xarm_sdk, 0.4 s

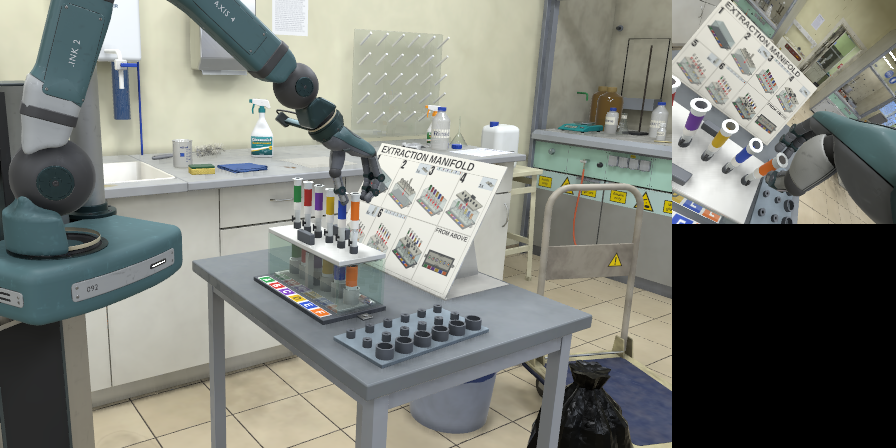R 353 416 226, 5 5 -100, 59 81 7, 29, tips 15 25 124, 24 69 125, 6 69 125. Base. Camera 827 -632 464, -43 87 -25, 89 45 3
arm.set_servo_cartesian([352.9, 415.5, 225.7, 175.8, 0.7, 143.9])
arm.set_gripper_position(257)
arm.move_thumb(15.1, 25.0, 124.1)
arm.move_index(23.8, 69.0, 125.5)
arm.move_middle(6.4, 68.9, 125.2)
base.move(0.0, 0.0, 0.0)

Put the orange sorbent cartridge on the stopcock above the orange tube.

arm.set_servo_cartesian([348.9, 411.1, 246.6, 178.1, 0.2, 143.4])
arm.set_gripper_position(259)
arm.move_thumb(14.8, 24.9, 124.0)
arm.move_index(23.7, 69.6, 125.4)
arm.move_middle(6.5, 68.8, 125.2)
